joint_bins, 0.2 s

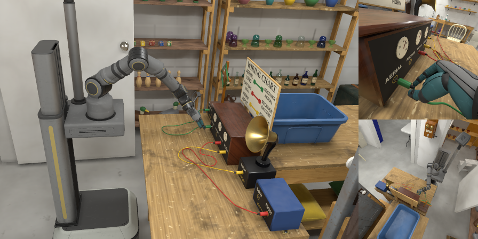R joints 32 47 39 104 77 -57 -7, 577 -103 48, 56 0 -83, -1 -100 -1, 4, tips 13 26 104, 14 49 106, 6 37 62. Torso joints 520. Base. Camera 171 -1448 847, 18 86 -48, 98 -17 6

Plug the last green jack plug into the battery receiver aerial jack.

128 128 128 128 128 128 128 0 128 130 128 128 125 128 128 128 128 128 128 128 128
